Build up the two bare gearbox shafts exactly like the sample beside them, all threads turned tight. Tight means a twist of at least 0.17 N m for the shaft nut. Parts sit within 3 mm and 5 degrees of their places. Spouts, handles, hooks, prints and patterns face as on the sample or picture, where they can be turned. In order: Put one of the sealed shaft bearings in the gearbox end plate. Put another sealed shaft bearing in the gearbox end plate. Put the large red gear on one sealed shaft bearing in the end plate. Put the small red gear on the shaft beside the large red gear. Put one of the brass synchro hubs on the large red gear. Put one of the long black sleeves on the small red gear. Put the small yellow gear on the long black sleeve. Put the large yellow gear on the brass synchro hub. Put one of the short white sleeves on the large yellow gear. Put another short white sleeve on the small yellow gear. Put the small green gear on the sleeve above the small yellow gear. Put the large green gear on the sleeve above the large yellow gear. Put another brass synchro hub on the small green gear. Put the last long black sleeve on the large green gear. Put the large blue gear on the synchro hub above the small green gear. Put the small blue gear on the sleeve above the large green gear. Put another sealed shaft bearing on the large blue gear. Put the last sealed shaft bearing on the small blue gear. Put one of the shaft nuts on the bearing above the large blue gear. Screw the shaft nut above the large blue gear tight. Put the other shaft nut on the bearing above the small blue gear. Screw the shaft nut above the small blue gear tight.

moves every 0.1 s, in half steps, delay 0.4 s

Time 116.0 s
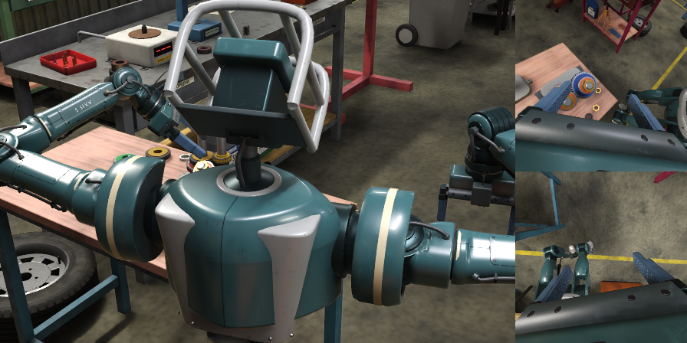C527 R590671513500600500594500467110e615644447 L462660597572569501502500400103e367642549

B490541463
B490541463
B489540463
B489540464
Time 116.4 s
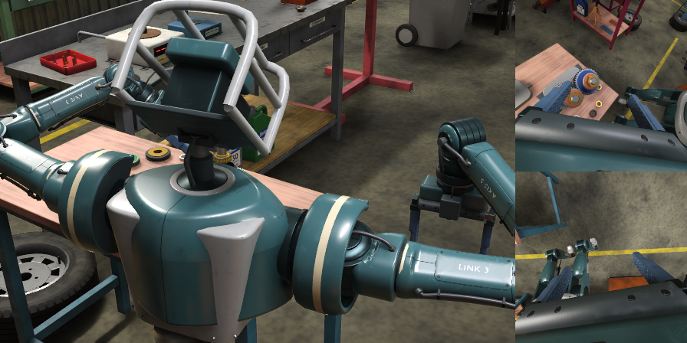C527 R577671503500600500590500457110e598644437 L458660600572569494491500400103e360642560

B490540464
B490539464
B490539465
B490538465
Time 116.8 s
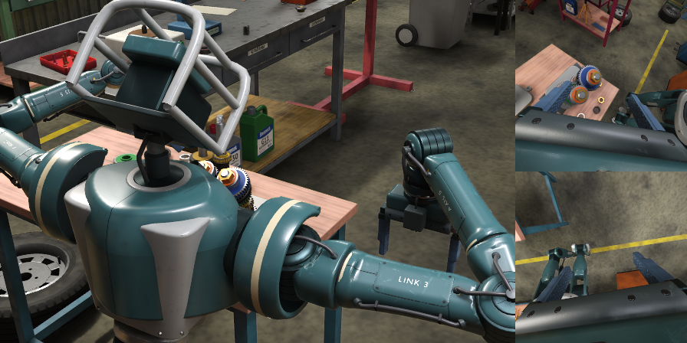C527 R561671495500600500585500447110e575644427 L454660604571569486480500402103e352642575

B490538466
B491537466
B491537467
B491536467
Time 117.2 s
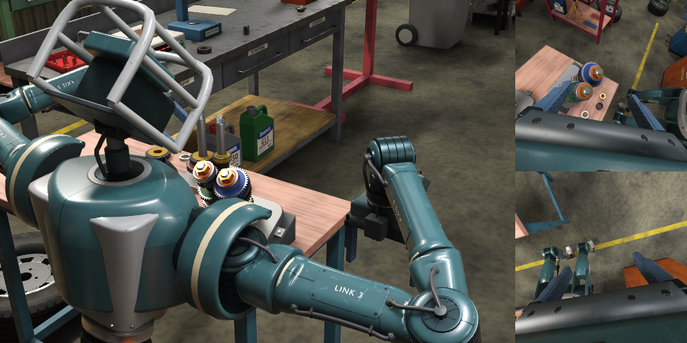C527 R543671488500600500578500437110e545644417 L450660609569569477468500405103e345642595

B490535468
B491534469
B491534469
B491533470
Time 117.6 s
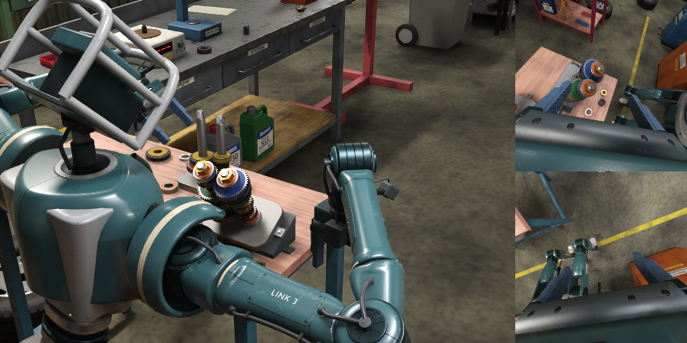C527 R530671484500600500572500431110e528644414 L448660613566569471460500408103e342642606

B491532471
B492531472
B492531472
B492530473
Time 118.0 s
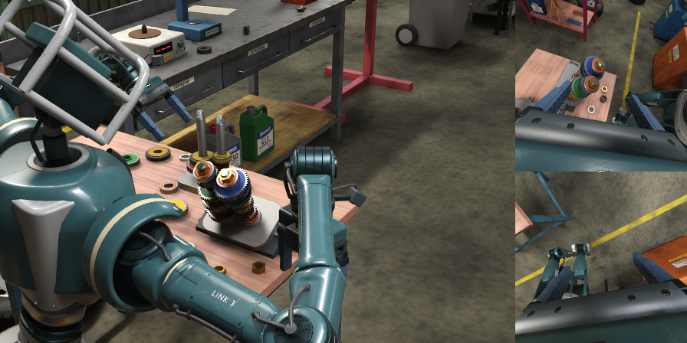C527 R513671481500600500564500423110e501644411 L445660618563569464450500413103e339642624

B493529474
B493528475
B493527475
B493525476
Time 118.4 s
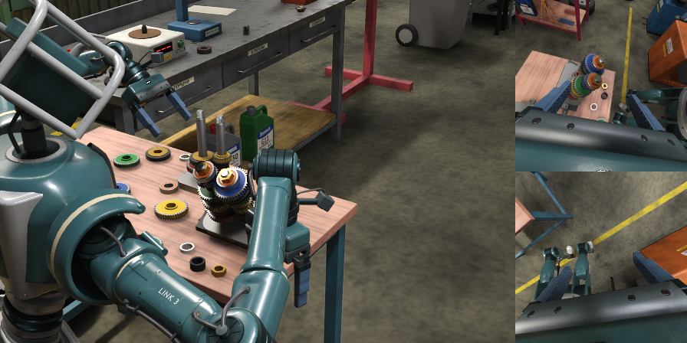C527 R499671480500600500557500418110e482644412 L444660622560569459443500418103e338642638

B493524478
B493523479
B494523480
B495522480
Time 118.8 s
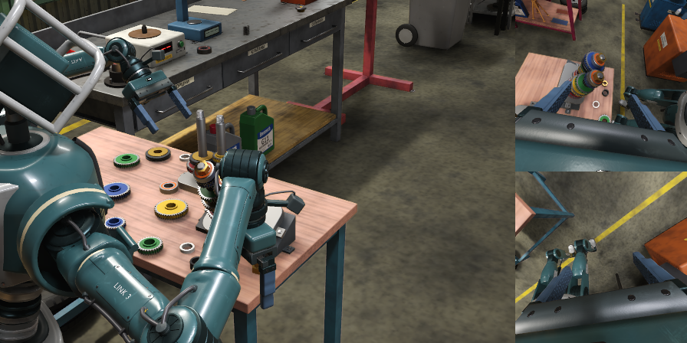C527 R489671480500600500552500414110e469644413 L443660626557569455438500422103e339642647

B495520481
B495519483
B495518484
B495517485
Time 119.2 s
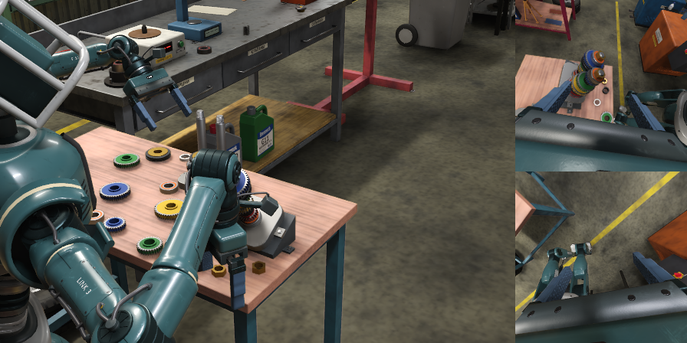C527 R477671480500600500545500411110e451644415 L442660630553569451432500426103e340642659

B495515486
B496514487
B496513488
B497512489
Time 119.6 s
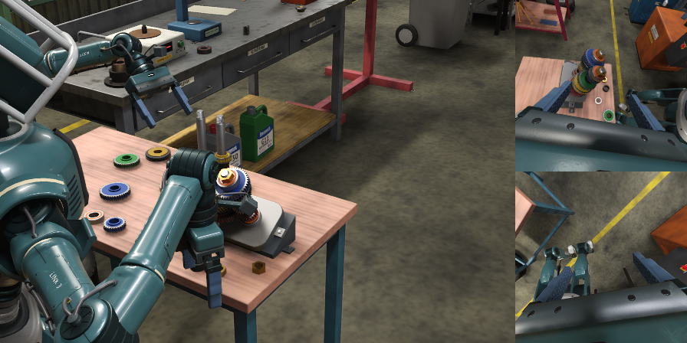C527 R469671482500600500541500409110e440644418 L442660632551569448428500430103e341642667

B497511490
B497509491
B498508493
B498507494
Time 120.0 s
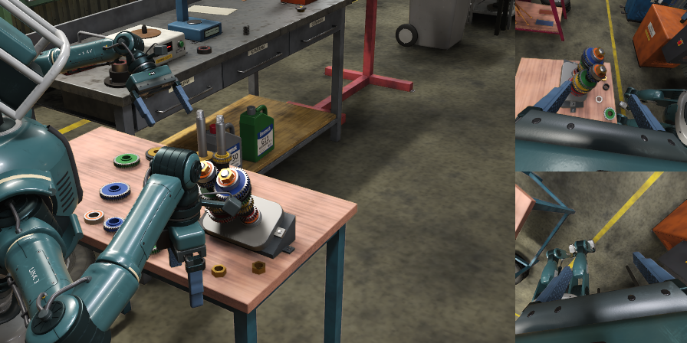C527 R463671483500600500537500407110e432644420 L441660634549569446426500433103e342642672

B499506495
B499504496
B499503497
hold
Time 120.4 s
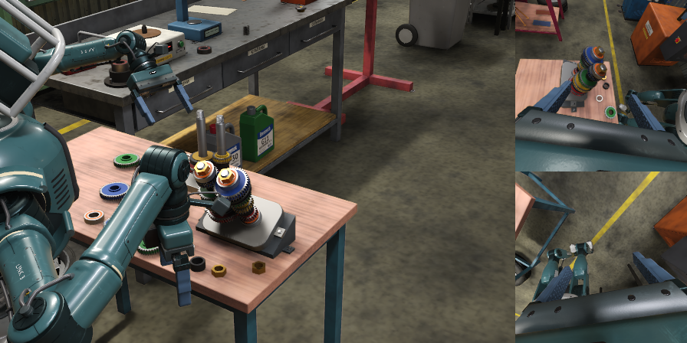C527 R459671483500600500535500406110e427644421 L441660635547569445424500435103e343642676

hold
hold
hold
B500503500
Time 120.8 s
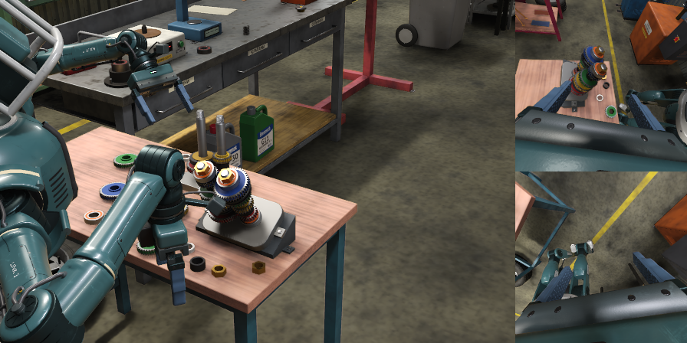C527 R457671484500600500534500406110e425644422 L441660636547569445424500436103e343642677

B499508499
B499510499
B500507499
hold
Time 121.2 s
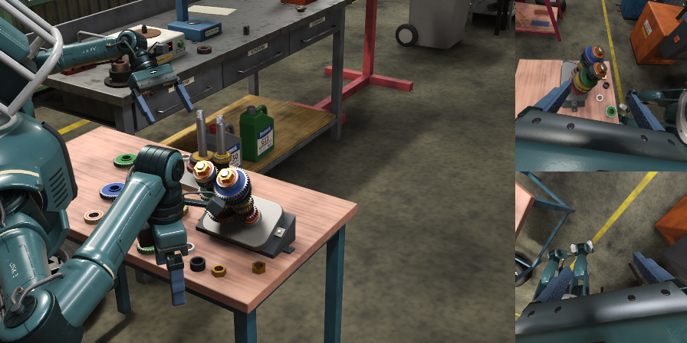C527 R457671484500600500534500406110e425644422 L441660636547569445423500436103e343642677

B500501500
hold
B500503500
B500504500
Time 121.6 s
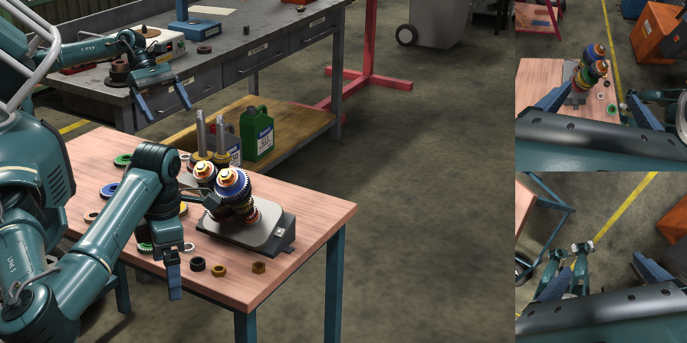C527 R456671487500600500533500406110e423644425 L440660639547569444423500436103e342642680

B499505500
B499506499
B500507499
B500507499
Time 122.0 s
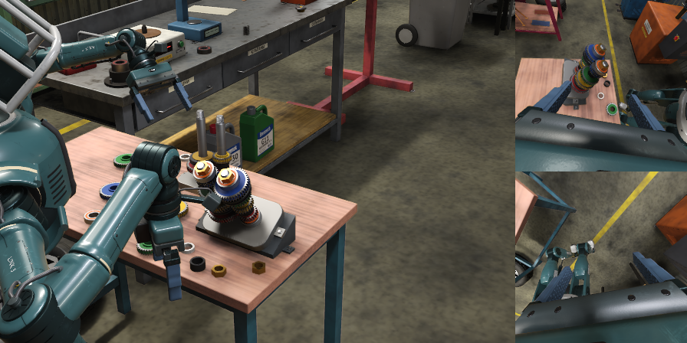C527 R456671487500600500533500406110e423644425 L440660639547569445423500436103e342642681

B500507500
B499508500
B499509499
B499510499
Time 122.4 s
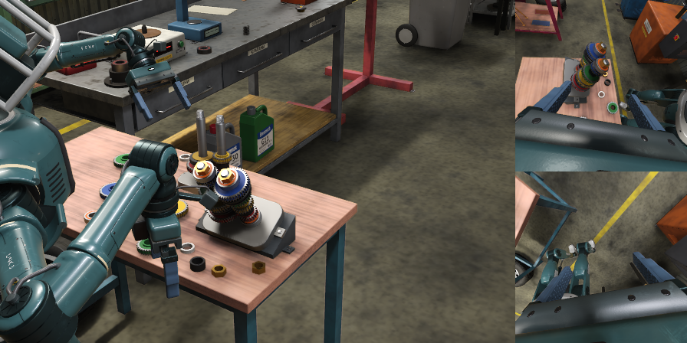C527 R454671489500600500533500406110e422644427 L439660641547569444423500436103e341642683

B500510499
B500510499
B500511499
B499511499
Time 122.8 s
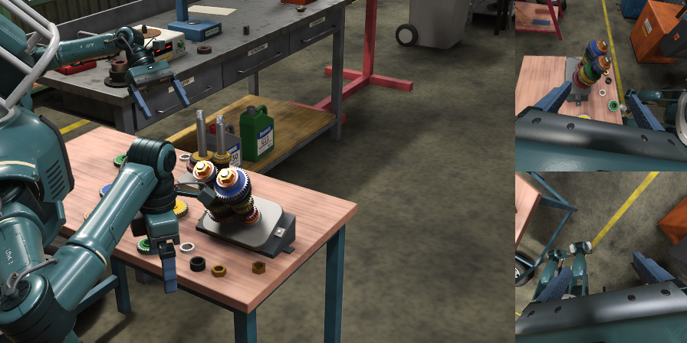C527 R453671493500600500533500406110e420644432 L438660645546569444423500436103e340642687

B499511499
B499510499
B499510500
B499511500
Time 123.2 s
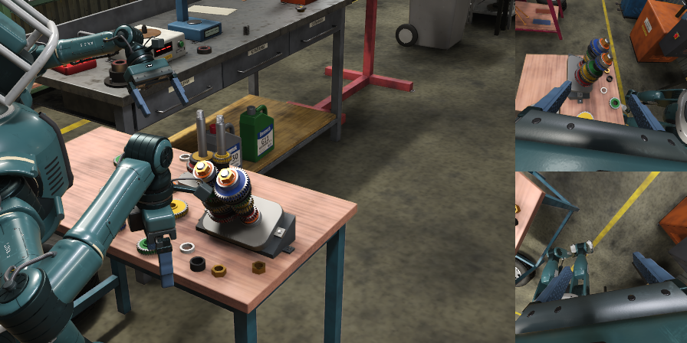C527 R451671497500600500533500406110e418644436 L436660649546569444423500436103e339642692

B500511499
B500510499
B500509499
B499509499
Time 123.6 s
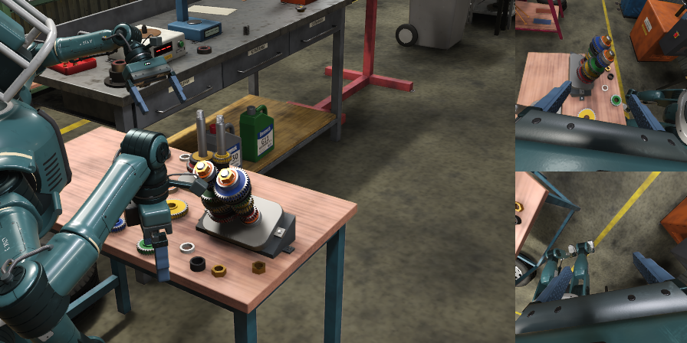C527 R449671501500600500533500405110e416644440 L435660653546569444423500436103e337642696

B499509499
B499508500
B500507500
B500506499
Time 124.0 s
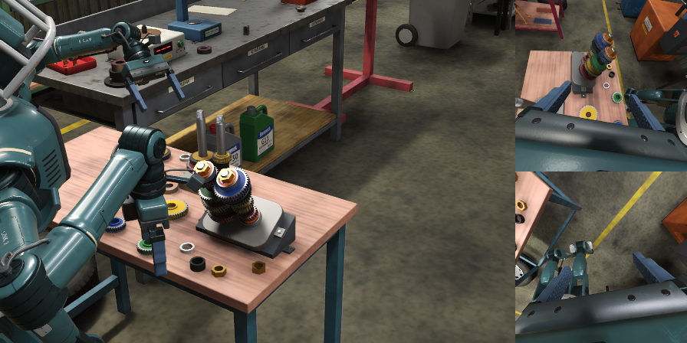C527 R447671504500600500532500405110e414644444 L433660657546569444423500437103e336642700

B500506499
B500505500
B500504500
B500503500
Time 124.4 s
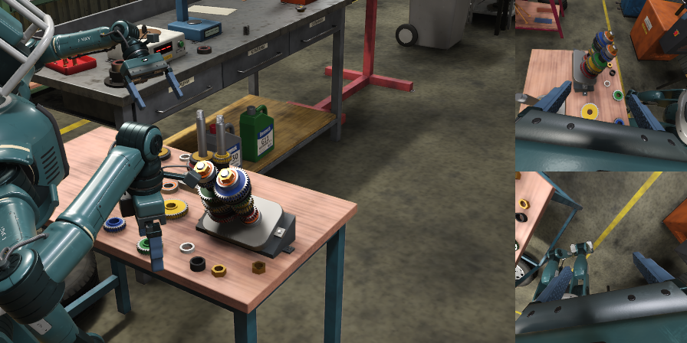C527 R446671508500600500532500405110e412644446 L432660660546569444423500437103e335642703

B499502499
B499501500
hold
hold
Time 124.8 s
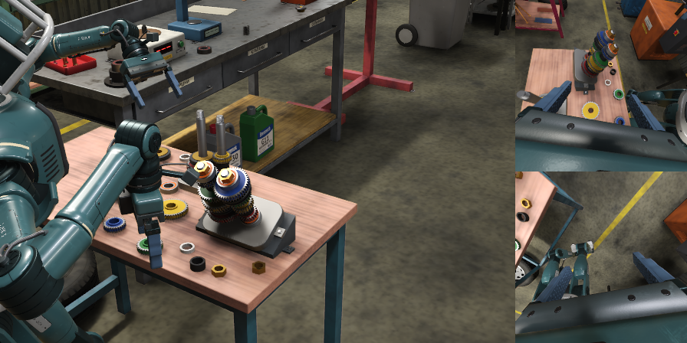C527 R445671509500600500532500405110e412644448 L432660662546569444422500437103e334642704

hold
hold
hold
hold
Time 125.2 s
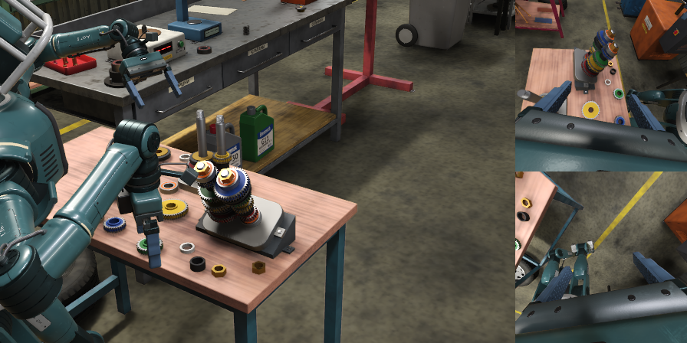C527 R445671510500600500532500405110e411644448 L431660662546569444422500437103e334642705

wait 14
R500506500e500506500 L500506500e500506500
R500520500e500520500 L500520500e500520500
R500536500e500536500 L500536500e500536500
R500548500e499544498 L500548500e500544500
R500554500e496546498 L500554500e497546500
R500548500e497544500 L500548500e498544501
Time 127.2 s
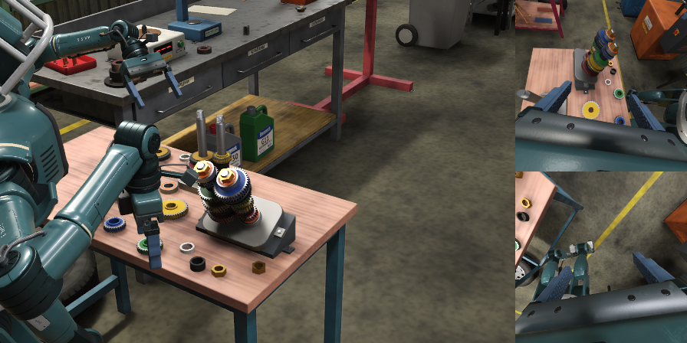C527 R445673510500600500532500405110e411646448 L431662662546569444422500437103e334644705

R500540500e500542500 L500542500e500542500
R500538500e500540500 L500540500e500540500
R500532500e503538500 L500532500e503538500
R500518500e504528502 L500518500e503528500
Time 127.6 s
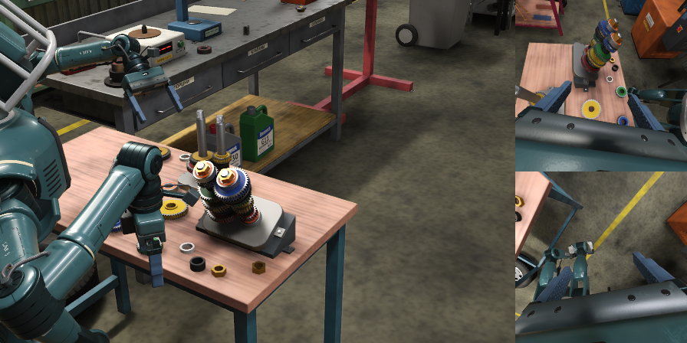C527 R445684510500600500532500405110e411656448 L431673662546569444422500437103e333653705

L500504500
hold
hold
R500502500
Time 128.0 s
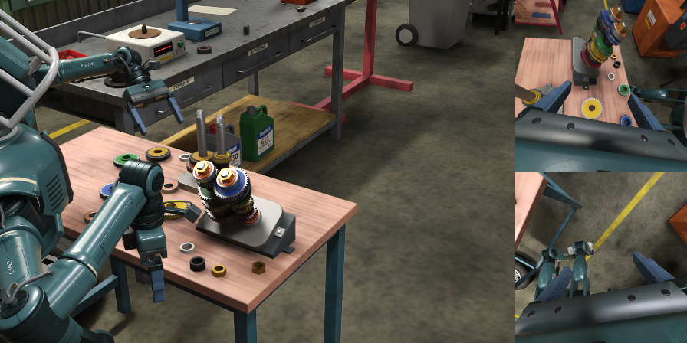C527 R445691510500600500532500405110e411664448 L431680662546569444422500437103e334661705

hold
L500510500
L500522500500502500500
L498544501500504500500
L500568503500508500500
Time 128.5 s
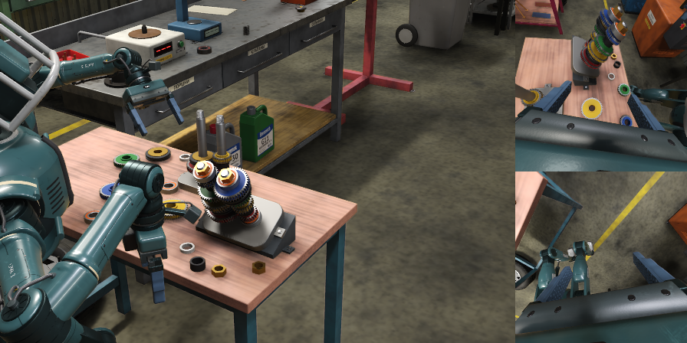C527 R445691510500600500532500405110e411664448 L431679662546569444422500437103e334661705

L498584504500510500500
L498592504500510500500
L498596504500508500500
L498598504501508502500
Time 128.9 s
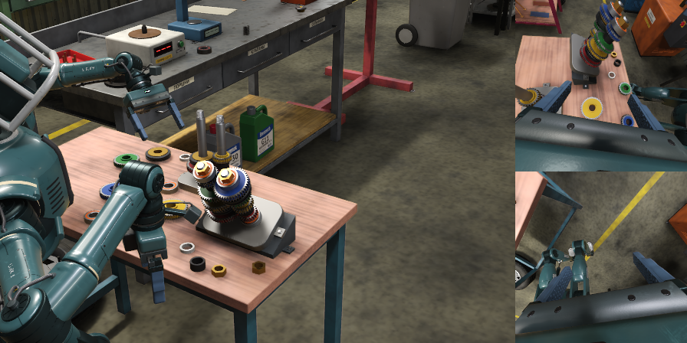C527 R445691510500600500532500405110e411664448 L431686662545569443421500439103e333663705

L498594504501510502500
L500590503502510499500
L498574501502508499500
L498554501e518502503
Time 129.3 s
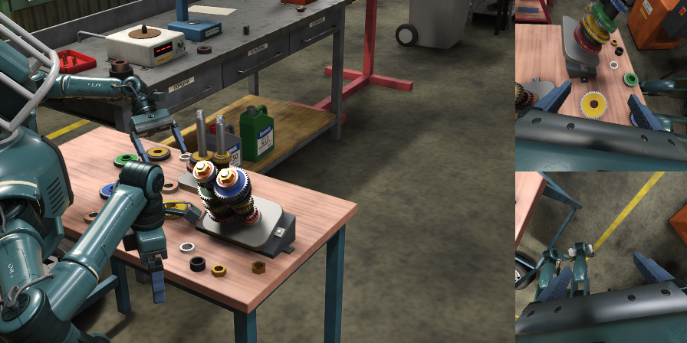C527 R445691510500600500532500405110e411664448 L431704663541569440417500444103e334665705

L500536503501502502500e513500500
L500522503500502500500
L498514501500502500500
L500506500
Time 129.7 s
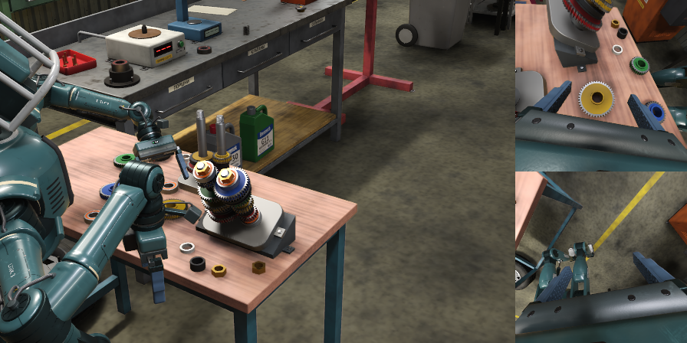C527 R445691510500600500532500405110e411664448 L431724663536569437413500450103e338668705

hold
L500502500
hold
hold
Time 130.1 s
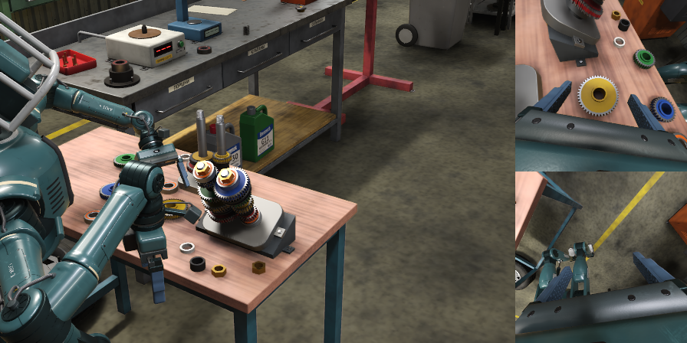C527 R445691510500600500532500405110e411664448 L431729664535569437412500452103e339669705

L504512492
L506526485
L506540485
L506548488
L504542492
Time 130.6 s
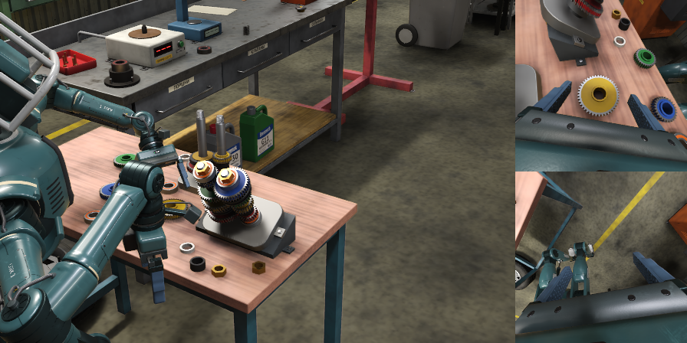C527 R445691510500600500532500405110e411664448 L431729664535569437412500452103e340669705

L503530497
L500516500
hold
hold
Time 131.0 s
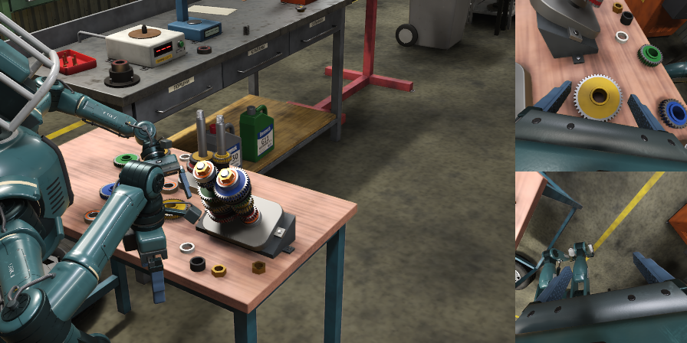C527 R445691510500600500532500405110e411664448 L432738661535569437412500452103e344672705

L500500500501500502460
L500500500501500502460
L500500500500500500460
L500500500500500500460
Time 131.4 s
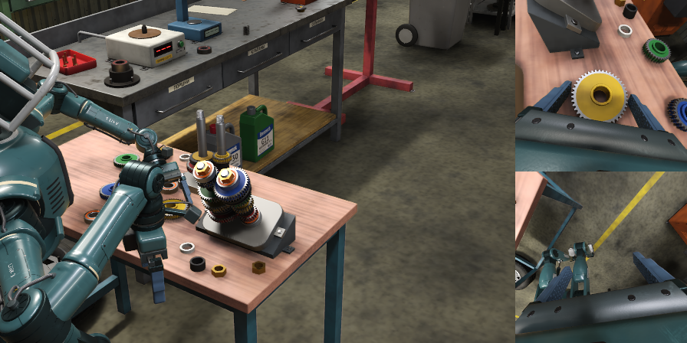C527 R445691510500600500532500405110e411664448 L432741660535569437412500452103e345673705

L500500500500500500490
L500500500500500500490
L500500500500500500490
hold
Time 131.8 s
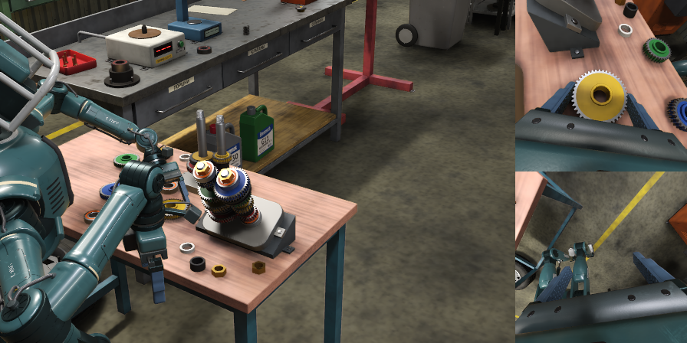C527 R445691510500600500532500405110e411664448 L432741660535570437412500452088e345672705

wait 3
L500486500
L501466502
L508434507499500498500
L508408517
L514396530
L519398539e497474503
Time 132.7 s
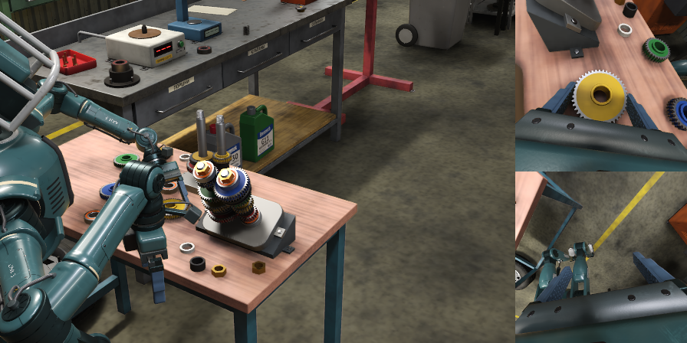C527 R445691510500600500532500405110e411664448 L432739661534570438412500452087e344672705

L522400544
L524400545
L524402545
L522400546
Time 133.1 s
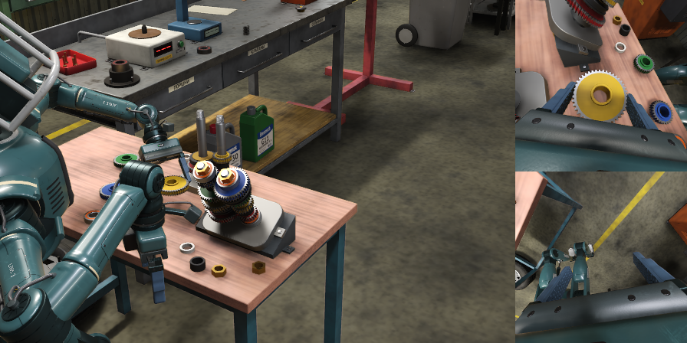C527 R445691510500600500532500405110e411663448 L435719666534570437412500452087e342667705

L521400545
L524402545e533472496
L525406550e542468494
L527414555e546468491
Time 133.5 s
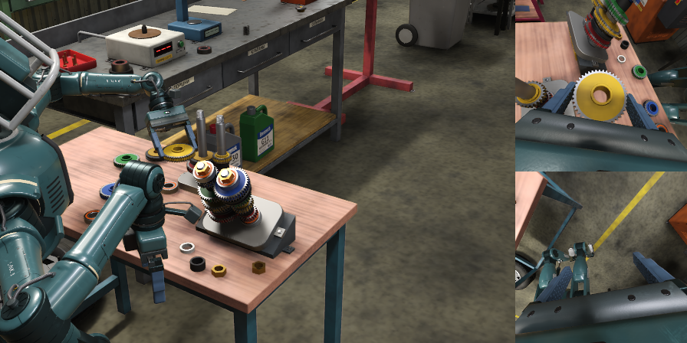C527 R445691510500600500532500405110e411663448 L439698676534570437412499452087e345663705

L533444569e560476488
L536478579e570482485
L532506572
L526518554
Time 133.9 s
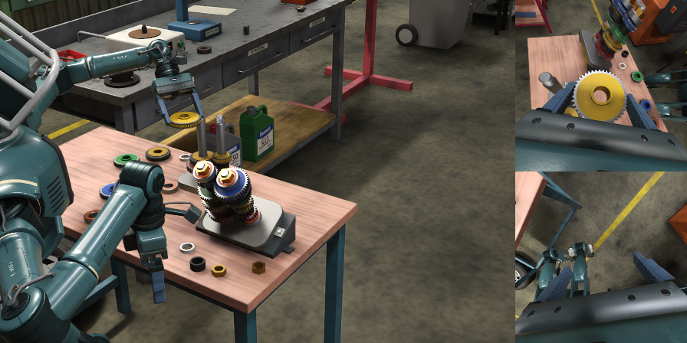C527 R445691510500600500532500405110e411663448 L444679687534570437412499452087e354657704

L515518534
L509510521
L504504512
L502500506
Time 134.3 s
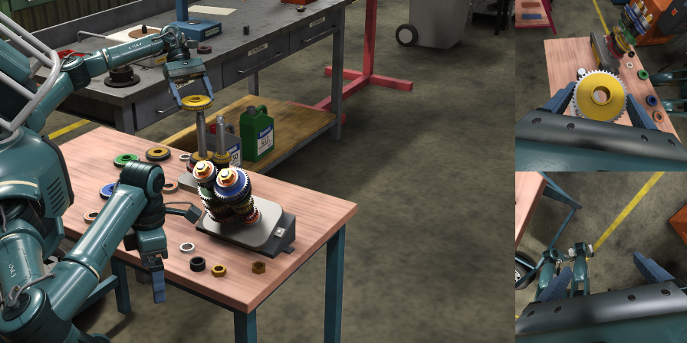C527 R445691510500600500532500405110e411664448 L450677701534569437412499452087e364654701

hold
hold
hold
hold
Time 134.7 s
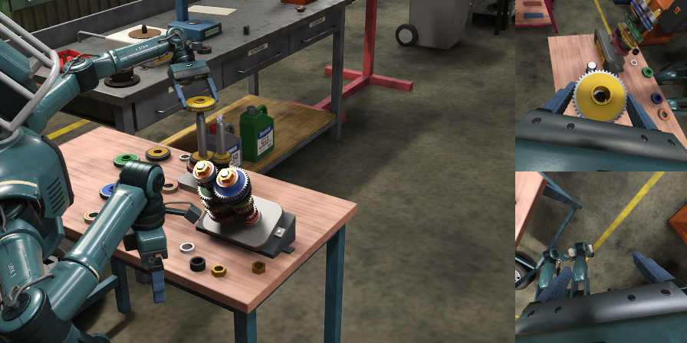C527 R445691510500600500532500405110e411664448 L452680705534570437412500452087e371655699

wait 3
L498498491
L497502484
L497512487
L497520493
L497526497
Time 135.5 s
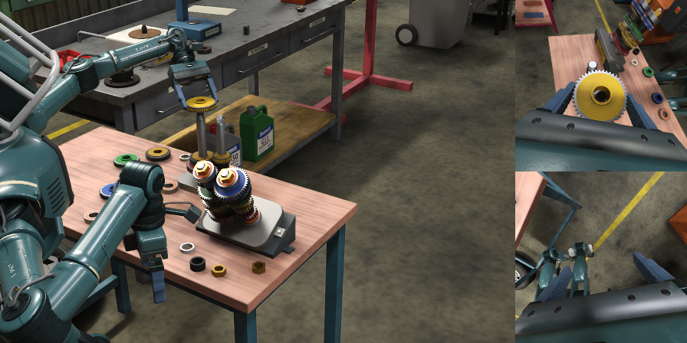C527 R445691510500600500532500405110e411664448 L452680704534570437412500452087e370655700

L497526500
L498532501
L499542498
L499560496
